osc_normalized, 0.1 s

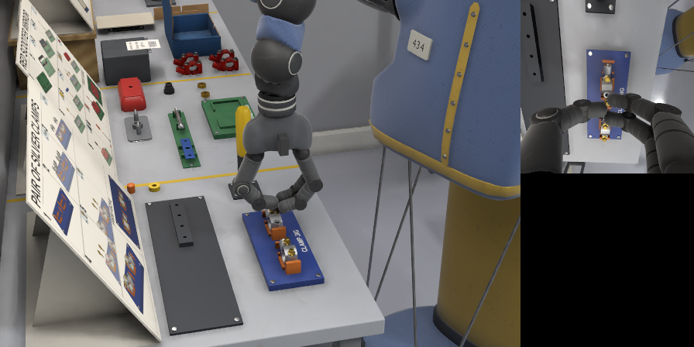R 553 25 73, 0 1 -100, -90 43 0, 0, tips 0 -11 158, 15 9 160, -15 6 159. Base. Camera 1288 977 813, -52 -70 -49, -80 60 -2

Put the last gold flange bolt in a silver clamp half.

[0.003, -0.007, -0.019, 0.000, 0.000, 0.000, 1.00, 0.000, 0.000, 0.000, 0.000, 0.000, 0.000, 0.000, 0.000, 0.000, 0.000, 0.000, 0.000]
